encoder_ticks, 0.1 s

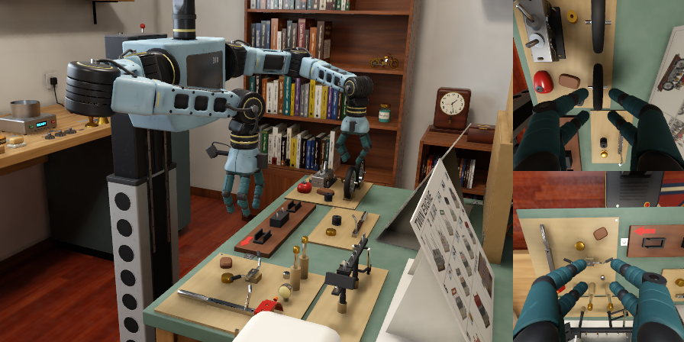R joints 105 77 -113 131 86 -82 -36, 357 -286 967, 0 0 -100, 1 100 0, 32, tips 19 -24 131, 19 24 131, -19 24 131, -19 -24 131. L joints 80 67 -90 103 -96 82 36, 459 311 943, 0 0 -100, 100 0 0, 26, tips 19 21 131, 19 -21 131, -19 -21 131, -19 21 131. Torso joints 738. Base. Camera 803 -1242 1370, -38 88 -29, 91 40 2
3239,2921,757,3536,3028,1120,1639,32,19,-24,131,19,24,131,-19,24,131,-19,-24,131,2955,2812,1028,3217,961,2977,2455,26,19,21,131,19,-21,131,-19,-21,131,-19,21,131,738,0,0,2048

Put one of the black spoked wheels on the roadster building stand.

3239,2921,757,3536,3028,1120,1639,32,19,-24,131,19,24,131,-19,24,131,-19,-24,131,2947,2809,1024,3213,955,2967,2455,26,19,21,131,19,-21,131,-19,-21,131,-19,21,131,738,0,0,2048
